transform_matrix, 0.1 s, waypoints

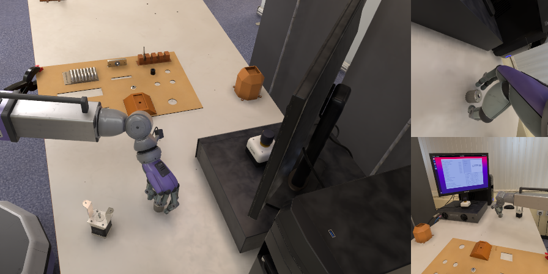R 258 -702 30, -31 5 -95, -16 -99 0, 47, tips 15 16 122, 24 77 123, 6 78 123, -9 32 78, -18 32 70. Camera -255 -962 921, 66 21 -73, 41 -90 11
matrix: 0.938 -0.162 -0.305 0.258 -0.155 -0.987 0.050 -0.702 -0.309 0.001 -0.951 0.030; gripper: 0.047; thumb: 0.015 0.016 0.122; index: 0.024 0.077 0.123; middle: 0.006 0.078 0.123; ring: -0.009 0.032 0.078; little: -0.018 0.032 0.070

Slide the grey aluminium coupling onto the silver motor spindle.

matrix: 0.937 -0.160 -0.311 0.258 -0.151 -0.987 0.054 -0.702 -0.315 -0.004 -0.949 0.024; gripper: 0.037; thumb: 0.015 0.019 0.122; index: 0.024 0.070 0.123; middle: 0.006 0.072 0.123; ring: -0.009 0.031 0.077; little: -0.017 0.032 0.069
